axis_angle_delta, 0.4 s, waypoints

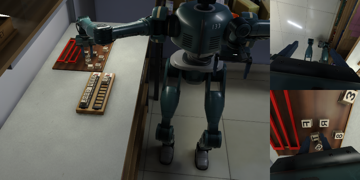R 33 -627 860, 0 -1 -100, -26 97 -1, 36. L 398 121 1069, 0 0 -100, 0 -100 0, 110. Base. Camera 1467 -58 1790, -77 -16 -62, -19 98 -1

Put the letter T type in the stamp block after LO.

right position: 0.0 0.0 -0.8; rotation: -0.75 0.26 0.61 0.1; gripper: 1.2
left position: 0.0 0.0 0.0
base: 0.0 0.0 0.0
